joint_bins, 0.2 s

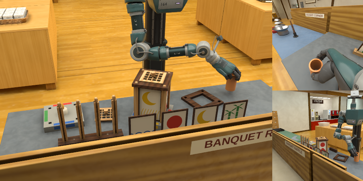R joints 20 2 -62 94 16 -50 54, 372 284 110, -23 56 -80, 91 41 2, 46, tips 15 16 124, 23 76 125, 6 76 125, -9 40 59, -21 39 54. Torso joints 789. Base. Camera 1522 -503 800, -83 20 -51, 23 97 0

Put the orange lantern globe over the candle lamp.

129 127 129 132 128 123 129 82 128 128 128 128 128 128 128 128 128 128 129 127 128 129 127 128 128 128 128
